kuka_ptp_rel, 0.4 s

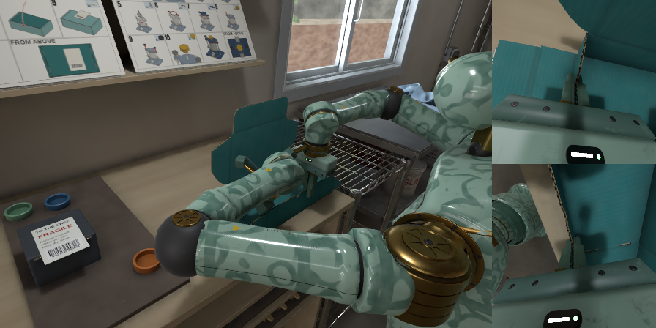R joints 116 15 -92 103 -113 107 -38, 456 -8 59, 0 0 -100, 100 2 0, 3. L joints 105 45 -93 127 82 -102 118, 544 162 27, 60 1 -80, 1 -100 -1, 2. Torso joints 195. Base. Camera 56 618 521, 64 -61 -47, -67 -74 5

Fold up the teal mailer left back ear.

R: PTP_REL {A1 -0.25, A2 0.04, A3 0.46, A4 0.18, A5 -0.49, A6 0.57, A7 -0.06}
R: GRIP(33.3)
L: GRIP(0.0)
